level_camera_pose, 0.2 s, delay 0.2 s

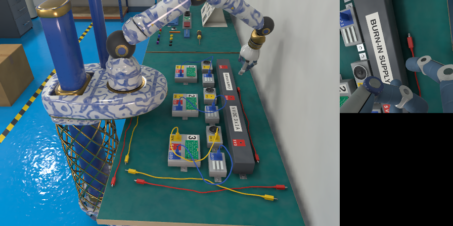R 332 639 1178, -18 94 30, 65 34 -68, 34, tips 0 28 102, 20 12 146, -20 11 146. Base. Camera 780, -1 61 80, 100 2 0
R583660544482594530565534432034t500500500i500500500m500500500 B500500500

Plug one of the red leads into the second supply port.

R585678545483594531565534432034
